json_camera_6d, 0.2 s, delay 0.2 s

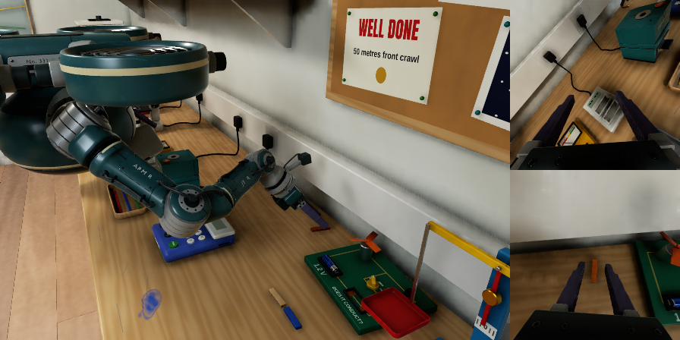R 161 122 949, 66 60 45, 24 40 -88, 38. L -367 -124 1281, 83 52 19, -31 72 -61, 80. Camera 537, 0 -91 -41
{"right": {"position": [0.161, 0.122, 0.949], "rotation": [0.707, -0.697, -0.121, 0.243, 0.400, -0.884], "gripper": 0.038}, "left": {"position": [-0.367, -0.124, 1.281], "rotation": [0.454, -0.455, -0.766, -0.312, 0.724, -0.615], "gripper": 0.080}}

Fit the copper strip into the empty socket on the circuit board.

{"right": {"position": [0.164, 0.137, 0.956], "rotation": [0.700, -0.702, -0.127, 0.242, 0.401, -0.883], "gripper": 0.038}, "left": {"position": [-0.367, -0.124, 1.281], "rotation": [0.454, -0.455, -0.766, -0.312, 0.725, -0.614], "gripper": 0.080}}
